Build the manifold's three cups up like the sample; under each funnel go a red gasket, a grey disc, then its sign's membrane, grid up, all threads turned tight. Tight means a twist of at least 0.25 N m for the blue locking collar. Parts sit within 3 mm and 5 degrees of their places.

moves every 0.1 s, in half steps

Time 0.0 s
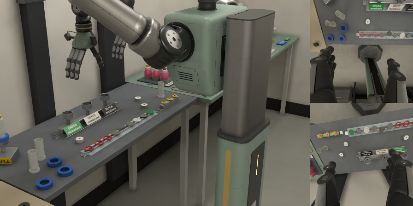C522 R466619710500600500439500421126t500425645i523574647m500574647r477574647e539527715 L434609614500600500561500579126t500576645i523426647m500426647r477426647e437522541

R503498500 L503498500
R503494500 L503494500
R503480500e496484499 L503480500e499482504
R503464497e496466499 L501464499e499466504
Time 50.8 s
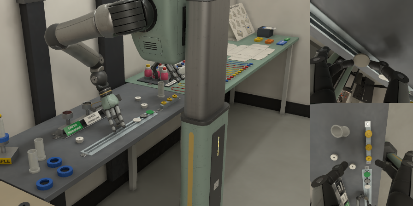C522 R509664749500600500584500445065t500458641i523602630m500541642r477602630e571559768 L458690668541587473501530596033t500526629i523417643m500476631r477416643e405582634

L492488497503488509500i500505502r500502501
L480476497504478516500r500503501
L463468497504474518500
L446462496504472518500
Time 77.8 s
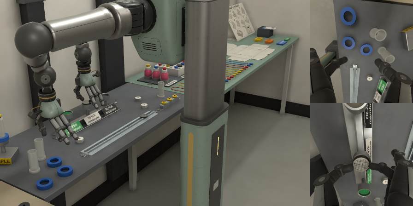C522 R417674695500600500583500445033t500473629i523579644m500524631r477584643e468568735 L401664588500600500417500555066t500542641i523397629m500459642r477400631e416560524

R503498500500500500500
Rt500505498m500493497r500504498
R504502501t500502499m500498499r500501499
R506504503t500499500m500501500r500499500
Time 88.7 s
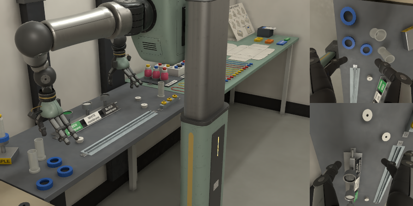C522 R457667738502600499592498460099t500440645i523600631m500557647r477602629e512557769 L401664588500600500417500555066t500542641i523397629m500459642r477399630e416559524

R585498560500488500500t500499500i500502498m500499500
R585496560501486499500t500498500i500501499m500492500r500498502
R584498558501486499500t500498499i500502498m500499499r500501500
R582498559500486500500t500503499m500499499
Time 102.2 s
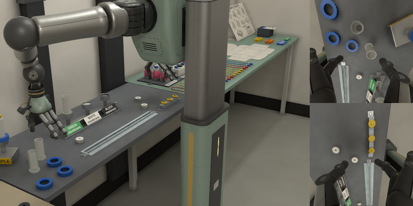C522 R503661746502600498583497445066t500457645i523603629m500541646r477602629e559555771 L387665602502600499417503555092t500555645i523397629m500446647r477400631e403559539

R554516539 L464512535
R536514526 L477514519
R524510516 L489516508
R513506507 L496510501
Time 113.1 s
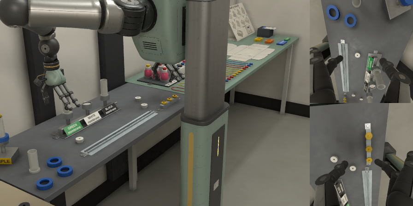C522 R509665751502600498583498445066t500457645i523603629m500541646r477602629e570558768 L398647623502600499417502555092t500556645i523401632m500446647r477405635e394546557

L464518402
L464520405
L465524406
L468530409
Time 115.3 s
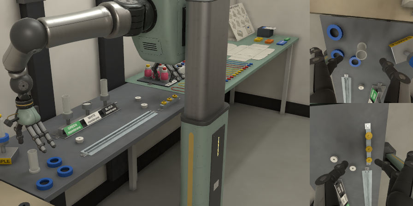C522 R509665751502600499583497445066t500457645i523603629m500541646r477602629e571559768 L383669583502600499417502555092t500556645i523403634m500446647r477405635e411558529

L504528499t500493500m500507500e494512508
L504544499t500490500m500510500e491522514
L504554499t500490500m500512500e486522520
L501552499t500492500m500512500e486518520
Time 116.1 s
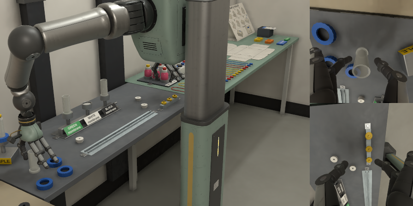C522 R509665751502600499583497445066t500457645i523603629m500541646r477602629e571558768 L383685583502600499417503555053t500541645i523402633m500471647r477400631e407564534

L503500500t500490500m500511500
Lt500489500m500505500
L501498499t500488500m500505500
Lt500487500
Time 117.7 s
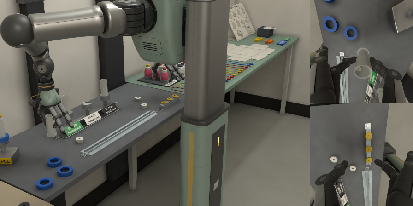C522 R509665751502600499583497445066t500457645i523603629m500541646r477602629e571559768 L396661616502600499417502555027t500527644i523415642m500482646r477412641e397558549

L537458593r500503502e464480587
L535462591r500501501e469480591
L537464590
L537464593501500499500
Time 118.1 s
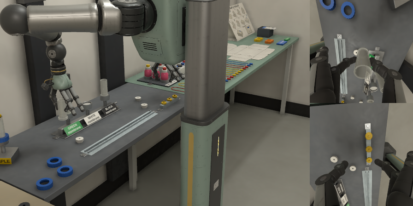C522 R509665751502600498583497445066t500457645i523603629m500541646r477602629e571559768 L404653636502600498417502555027t500527644i523415642m500483646r477413641e390554569

L535466594r500498499e488478603
L535470594e494468606
L534474595e504460613
L534476595e511466609
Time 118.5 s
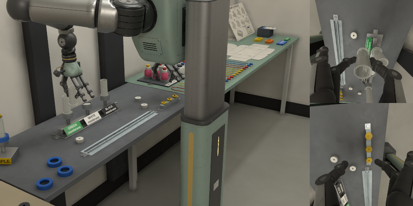C522 R509665751502600498583497445066t500457645i523603629m500541646r477602629e571559768 L411647658502600498417503555027t500527644i523415643m500483646r477412641e388547592

L532480597
L529488597
L527494597
L522508595
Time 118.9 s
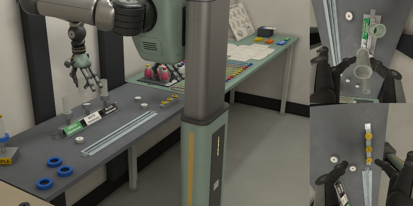C522 R509665751502600498583497445066t500457645i523603629m500541646r477602629e571559768 L417645680503600498417503555027t500527644i523415643m500483646r477412641e392546614

L517522589
L507534568
L499540545
L494534523
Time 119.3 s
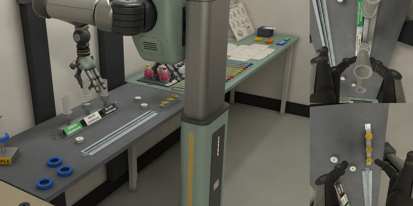C522 R510665751502600498583497445066t500457645i523603629m500541646r477602629e571559768 L419653694503600498417504555027t500527644i523415643m500483646r477412641e398551630

L493524507
L497512500
L500504497501500501500
hold
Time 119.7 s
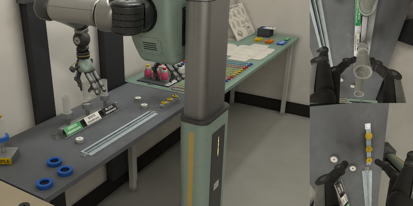C522 R509665751502600498583498445066t500457645i523603629m500541646r477602629e571559768 L418656695502600499417503555027t500527644i523415643m500483646r477412641e399554631

hold
hold
hold
L500498494
hold
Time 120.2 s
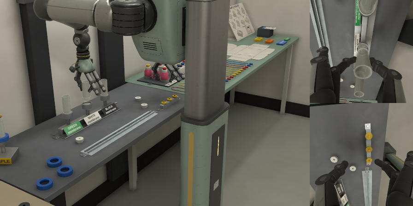C522 R509665751502600498583497445066t500457645i523603629m500541646r477602629e571559768 L418656694502600499417503555027t500527644i523415643m500483646r477412641e399554631

hold
L500498497
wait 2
L501510496
L502522493
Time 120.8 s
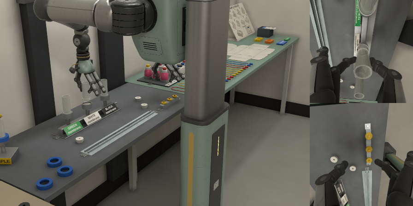C522 R509665751502600498583497445066t500457645i523603629m500541646r477602629e571559768 L418658694502600499417503555027t500527644i523415643m500483646r477412641e399554631

L503526494e503508509
L501522496e504508507
L500516497
L500510497
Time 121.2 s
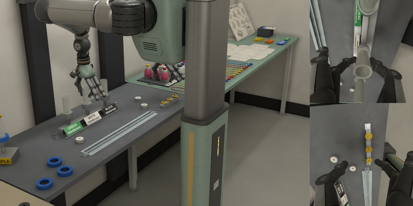C522 R510665751502600498583497445066t500457645i523603629m500541646r477602629e571559768 L418662694502600499417503555027t500527644i523415643m500483646r477412641e399557631

hold
hold
hold
Lt500491498m500513496
L501496499t500499500m500501500r500499500
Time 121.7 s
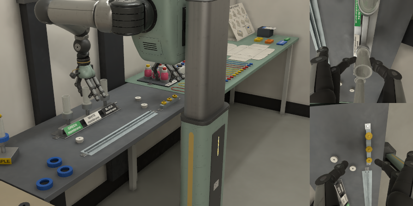C522 R509665751502600498583497445066t500457645i523603629m500541646r477602629e571559768 L418663694502600499417503555027t500527644i523415643m500482646r477412641e399557631

Lt500501500m500499500
hold
Lt500501499m500500499
L500496497t500501500r500501501
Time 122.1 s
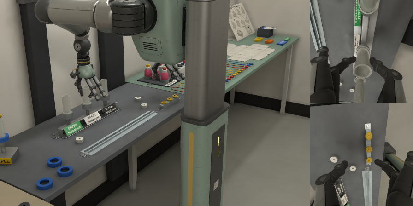C522 R509665751502600498583497445066t500457645i523603629m500541646r477602629e571559768 L418663694502600499417503555032t500529645i523415643m500480647r477412640e399557631

L500486497t500505500i500499499m500496500r500501501
L500472497t500510500i500491494m500487500r500493495
L501458496t500512500i500490493m500484500
L500450497t500513500i500489492m500484500
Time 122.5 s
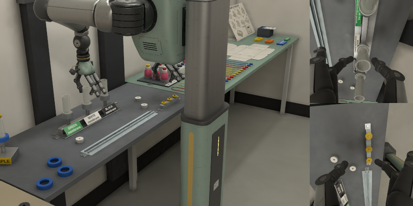C522 R509665751502600498583497445066t500457645i523603629m500541646r477602629e571559768 L418657694502600499417503555048t500536645i523409639m500470647r477409639e399554630

L500448497t500512500i500490492m500487500r500490492
L501452499t500512500i500492493m500488500
L500464497t500513500i500494495m500488500
L500476497t500513500m500488500r500493494
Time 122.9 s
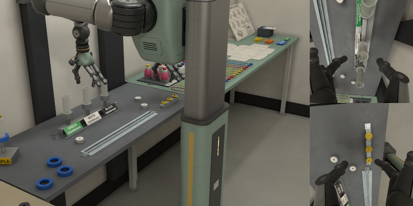C522 R510665751502600498583497445066t500457645i523603629m500541646r477602629e571559768 L418647694502600499417502555077t500550645i523399631m500455647r477402633e398548629

L501488496t500513500m500488500r500496496
Lt500513500m500488500r500496497
Lt500513500m500488500
Lt500510501m500488500
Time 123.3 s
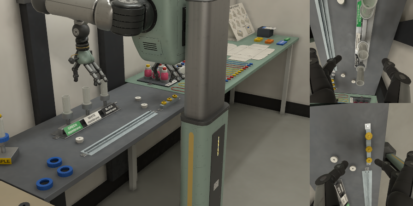C522 R509665751502600498583497445066t500457645i523603629m500541646r477602629e571559768 L418646694502600499417503555106t500564645i523398629m500441647r477398629e398547629

Lt500511500m500489500
Lm500489500
hold
Li500501501r500501501
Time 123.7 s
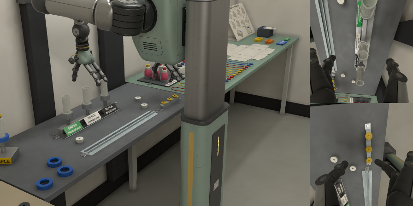C522 R509665751502600498583497445066t500457645i523603629m500541646r477602629e571559768 L418646694502600499417503555126t500574645i523398629m500426647r477397629e398547629

Lt500501500i500507506r500507506
Li500517512r500517512
Li500524515r500524515
Li500522512r500522512
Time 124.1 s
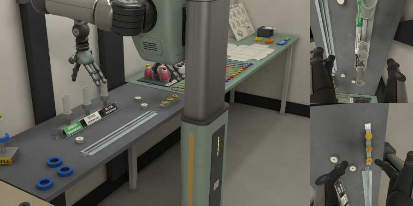C522 R509665751502600498583497445066t500457645i523603629m500541646r477602629e571559768 L418646694502600499417503555126t500576645i523412640m500426647r477412640e398547629

hold
Lr500507503
hold
hold
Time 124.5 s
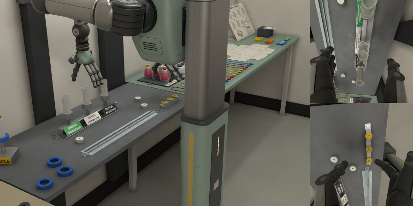C522 R509665751502600498583497445066t500457645i523603629m500541646r477602629e571559768 L418646694502600499417503555126t500576645i523425646m500426647r477425646e398547629

L499482493501494501500t500497500i500504501m500503500r500504501e503478500
L496466482501486501500t500493500i500507500m500507500r500507500e500460489
L492466457501482501500t500491500i500510500m500510500r500510500e489464466
L491476433501482501500t500489499i500511499m500510499r500511499
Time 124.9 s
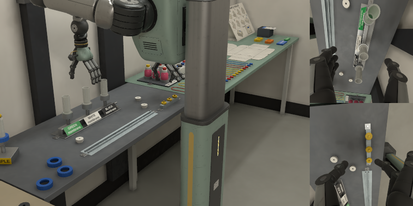C522 R510665751502600498583497445066t500457645i523603629m500541646r477602629e571559768 L417640688501600500411501546116t500568646i523434647m500435647r477435647e397541624

L485490412501484501500t500499500i500500501m500499500r500500501
L482508398500484500500t500493502i500502501m500502501r500502501
L481520394500482500500t500503500i500503500m500502500r500503500
L481526396500482500500t500498499i500503499m500503499r500503499
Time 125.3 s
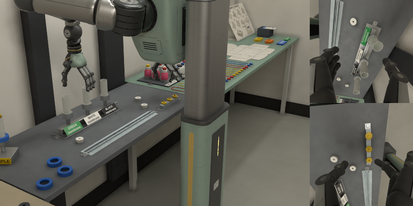C522 R509665751502600498583497445066t500457645i523603629m500541646r477602629e571558768 L412643666500600501406500534109t500565646i523439647m500438647r477439647e391542605

L483530399500484500500t500498499i500502499m500502499r500502499
L483534399499484499500t500499500i500499500m500499500r500499500e492518414
L482538398499484499500t500492501i500504501m500504501r500504501e497518411
L482540401500484500500t500500499i500501500m500501500r500501500e502532407
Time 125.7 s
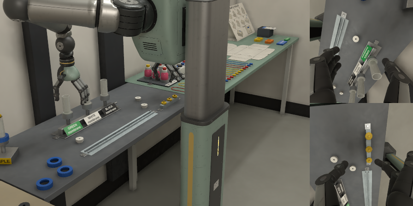C522 R510665751502600498583497445066t500457645i523603629m500541646r477602629e571559768 L408651644500600500403500522104t500561646i523440647m500439647r477440647e388546584

L483544402499482501500t500499500m500500499r500500499e506542405
L482546401499482501500t500493500i500503500m500503500r500503500e514538408
L482548403500484500500t500500499i500499500m500500499r500499500e520530411
L483546408500484500500
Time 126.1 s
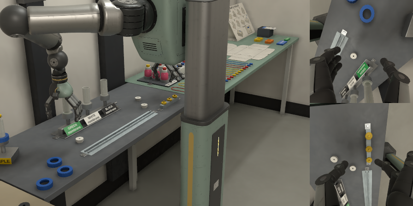C522 R509664751502600498583498445066t500457645i523603629m500541646r477602629e571559768 L404661623500600500400500509100t500559645i523441647m500441647r477441647e392554562

L483552408500482500500m500499500
L485558409500482500500
L486560413500484500500t500501500e541540424
L486560419499484501500e539540434
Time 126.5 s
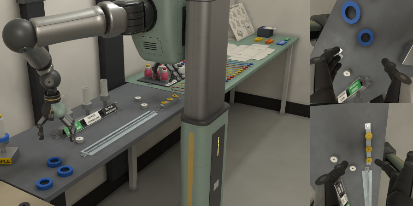C522 R509665751502600498583497445066t500457645i523603629m500541646r477602629e571558768 L401674604501600500400501496104t500561645i523440647m500440647r477440647e400561544

L488554436500484503500e529526458
L492548455501482501500e517516478
L496538473500482500500e504510496
L499526487500486500500
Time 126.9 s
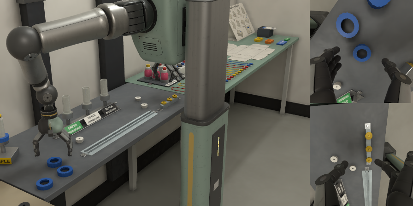C522 R509664751502600499583498445066t500457645i523603629m500541646r477602629e571559768 L399684595501600500401501483104t500562645i523440647m500440647r477440647e404565538

L500512497501492501500
hold
hold
hold
hold
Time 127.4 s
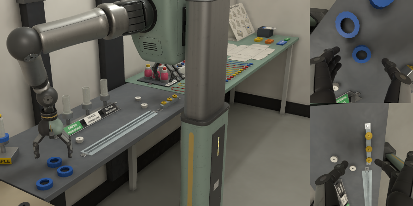C522 R509665751502600498583497445066t500457645i523603629m500541646r477602629e571559768 L399685595500600500402500481104t500562645i523440647m500440647r477440647e404566538

hold
L501500501
L503500503
hold
hold
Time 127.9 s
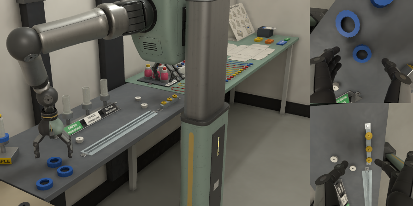C522 R509665751502600498583497445066t500457645i523603629m500541646r477602629e571559768 L399686596500600500402500481104t500562645i523440647m500440647r477440647e404566538

L501498499
hold
L500504500t500496500i500502500m500503500r500502500
L500516500t500492500i500506500m500507500r500506500
L500526500t500489500i500509500m500510500r500509500
L499532499t500490500i500511500m500511500r500511500
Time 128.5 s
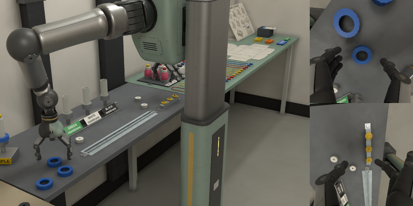C522 R509665751502600498583497445066t500457645i523603629m500541646r477602629e571559768 L399688596500600500402500481096t500557645i523443647m500444647r477443647e403567540

L500528497t500493500i500511500m500511500r500511500
L501516499t500495500i500511500m500512500r500511500
L501506499t500495500i500511500m500512500r500511500
L501502499t500494500i500511500m500512500r500511500
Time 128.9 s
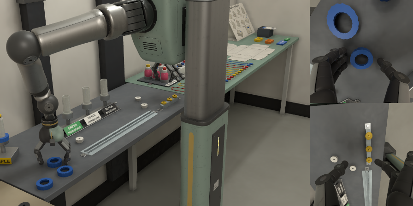C522 R509665751502600498583497445066t500457645i523603629m500541646r477602629e571559768 L399693596500600501402500481072t500549645i523458647m500459647r477458647e402569542

Lt500492500i500512500m500512500r500512500
Lt500491500i500512500m500511500r500512500
Lt500491500i500506500m500505500r500505500
Lt500494500i500505500m500501500r500505500
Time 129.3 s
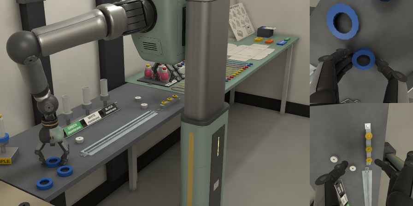C522 R509665751502600498583497445066t500457645i523603629m500541646r477602629e571559768 L399693596500600501402500481055t500542645i523470647m500470647r477470647e402569542

L501494499t500496499i500502499m500503499r500502499
L501484499t500489498i500506498m500509498r500506498
L504474510500494500500t500481496i500509497m500514496r500509497
L512468527500482500500t500480496i500509498m500515497r500509498
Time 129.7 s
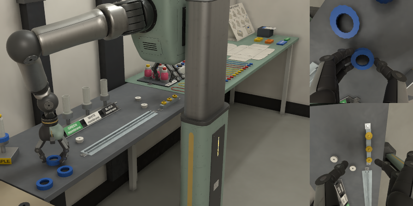C522 R509665751502600499583497445066t500457645i523603629m500541646r477602629e571559768 L399690597500600501402500479052t500538644i523475646m500468647r477475645e403568541

L520464550500476500500t500479496i500510498m500520496r500509499
L528460567500474500500t500479496i500510498r500508499
L532456583500474500500m500521495e465496567
L537456587499474499500m500520495e462496581
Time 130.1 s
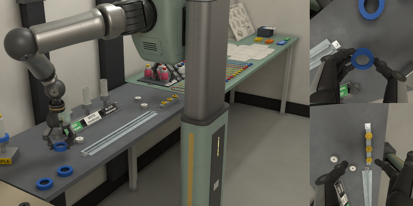C522 R509664751502600499583497445066t500457645i523603629m500541646r477602629e571558768 L404682611500600501408500460051t500538644i523477646m500469647r477477646e397568550

L537456590499474499500e464498587
L537458590500474500500e469496594
L537458590500474500500
L537460590500474500500
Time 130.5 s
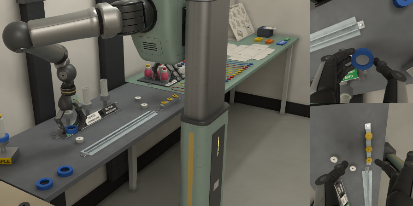C522 R509665751502600498583497445066t500457645i523603629m500541646r477602629e571559768 L412673631500600500418500443051t500538644i523477646m500469647r477478646e390567570

L538460591500474500500
L535460591500474500500e492488607
L534462593500474500500e497468612
L534462593501474499500e506468610
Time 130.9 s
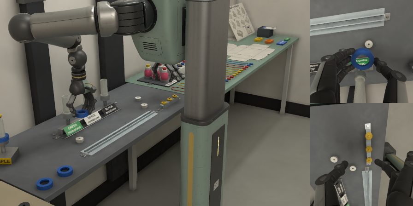C522 R509665751502600499583497445066t500457645i523603629m500541646r477602629e571559768 L420664651500600500430500428051t500538644i523477646m500469647r477478646e388563593

L535464591501474499500e512464602
L535464591501474501500e519458601
L534464593501474501500e525470598
L532466591503474503500e532468591
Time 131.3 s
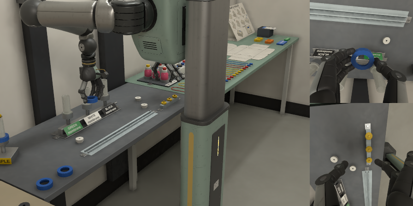C522 R510665751502600498583497445066t500457645i523603629m500541646r477602629e571558768 L427656672500600500446500416051t500538644i523477646m500469647r477478646e392556616

L531468592504474504500e539466590
L531468595504474504500e545470587
L531470595504474504500e556468590
L528472595503474506500e562472587
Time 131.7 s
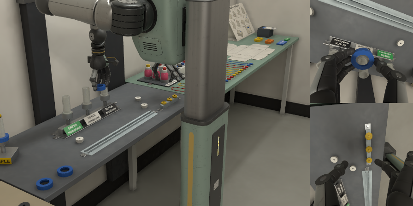C522 R509665751502600498583497445066t500457645i523603629m500541646r477602629e571558768 L433651691497600501462500408051t500538644i523477646m500469647r477478646e402548636

L527478594503476506500e562486579
L524482594504476504500e571484576
L517488587503474506500e574488571
L509498572503474506500e564510558
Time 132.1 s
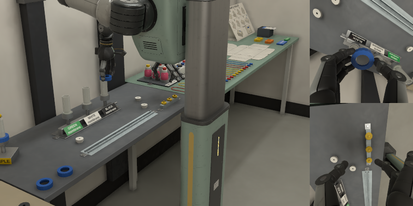C522 R510665751502600498583497445066t500457645i523603629m500541646r477602629e570558768 L439646715492600501483500401051t500538644i523477646m500469647r477478646e418544653

L502508551503474503500e549518542
L494514528501474501500e529520525
L494512511501482501500
L496504501501492501500
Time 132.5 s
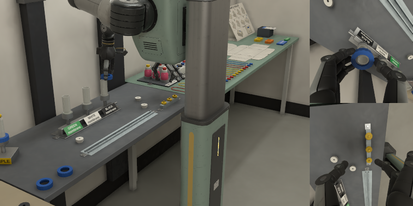C522 R510665751502600498583497445066t500457645i523603629m500541646r477602629e570558768 L439649723491600500500500400051t500538644i523477646m500469647r477478646e425548659

hold
hold
hold
hold
hold
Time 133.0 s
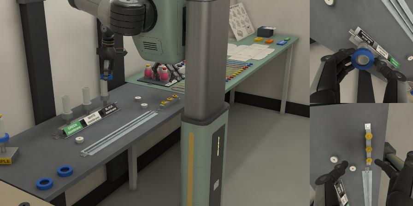C522 R510665751502600498583497445066t500457645i523603629m500541646r477602629e571558768 L438649723490600500502500400051t500538644i523477646m500469647r477478646e425548659

L500498494
hold
L500498494
hold
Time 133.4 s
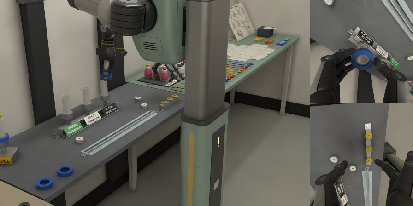C522 R509665751502600498583497445066t500457645i523603629m500541646r477602629e571558768 L438649723490600500502500400051t500538644i523477646m500469647r477478646e424548659

hold
hold
L499502496
L496504496
L492506494
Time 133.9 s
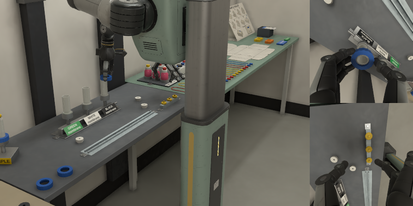C522 R510665751502600498583497445066t500457645i523603629m500541646r477602629e571558768 L437650723490600500502500400051t500538644i523477646m500469647r477478646e424549658

L492506494
L494506494
L494506497
L494506497
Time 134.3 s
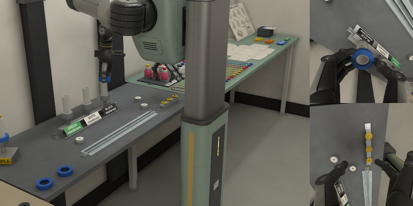C522 R509665751502600498583497445066t500457645i523603629m500541646r477602629e571558768 L436652722490600500502500400051t500538644i523477646m500469647r477478646e423550658

L494506497
L493506496
L493508496500500497500
L496506496500500494500
